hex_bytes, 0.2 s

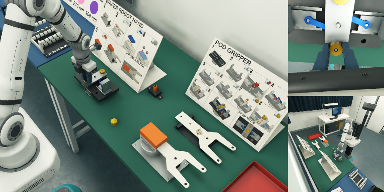R -265 1050 1000, 0 100 0, 77 0 -64, 24. Base. Camera 1142, 0 76 65, 100 0 0

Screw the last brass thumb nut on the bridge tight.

7FF7FF8007EE811D2AFFF800800800
